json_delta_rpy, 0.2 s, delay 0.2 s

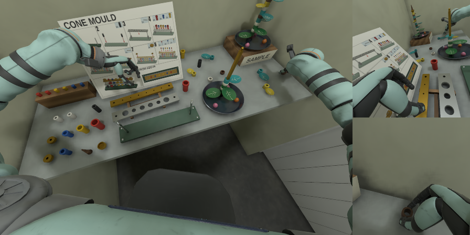R 723 -473 24, 52 10 -85, 19 -98 0, 10, tips 13 23 104, 13 55 105, 5 36 57. L 503 222 130, -18 -38 -91, -91 42 0, 21, tips 13 -16 105, 13 -62 105, 5 -37 62. Base. Camera 181 9 465, 45 8 -89, 12 -99 -3

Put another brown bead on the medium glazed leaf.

{"right": {"position": {"x": -18.1, "y": 38.2, "z": 35.4}, "rotation": {"roll": 0.1, "pitch": -0.6, "yaw": 6.5}, "grip": 0.00}, "left": {"position": {"x": -0.3, "y": -0.1, "z": 0.2}}}
